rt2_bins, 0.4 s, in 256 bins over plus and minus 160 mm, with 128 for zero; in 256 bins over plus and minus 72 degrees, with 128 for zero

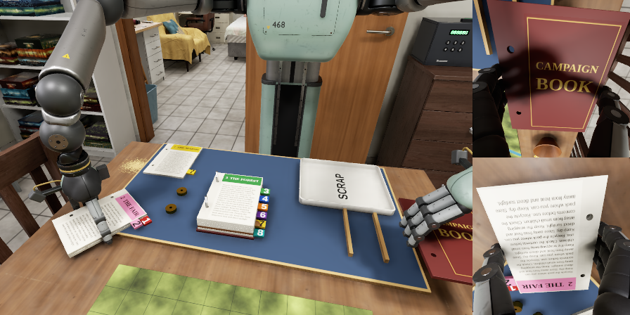R 591 -446 22, -1 -2 -100, -62 -78 2, 126, tips 0 -78 143, 23 67 146, 0 67 146, -23 67 146. L 615 292 120, 0 -4 -100, 4 100 -4, 126, tips 0 78 143, 23 -72 146, 0 -72 146, -23 -72 146. Base. Camera 1013 -24 506, -83 -15 -54, -17 99 -1

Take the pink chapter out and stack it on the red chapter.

0 128 129 140 128 128 128 0 128 122 126 128 132 127 128 131 127 128 132 127 128 128 128 128 128 128 18 128 128 128 128 128 128 128 128 128 128 128 128 128 128 128
